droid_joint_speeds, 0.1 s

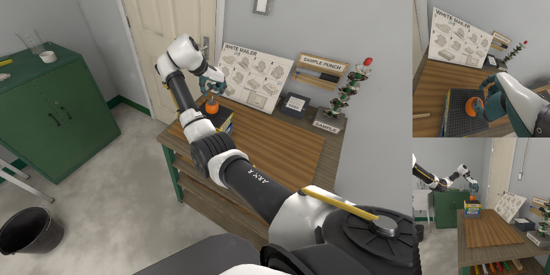R joints 55 -4 59 -41 -104 77, 616 -296 264, 10 1 -100, 6 -100 0, 18, tips 11 26 124, 21 83 125, 6 35 74, -12 68 121, -21 39 60. Torso joints 445. Base. Head -24 49. Camera 65 -34 694, 60 -27 -76, -41 -91 0

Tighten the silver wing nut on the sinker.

[-0.33, 0.11, 0.78, 0.57, 0.30, -1.32, 0.81, 0.000, 0.000, 0.000, 0.000, 0.000, 0.000, 0.000, 0.000, 0.000, 0.000, 0.000, 0.000, 0.000, 0.000, 0.000, 0.000, 0.000, 0.000, 0.00, 0.00, 0.00]
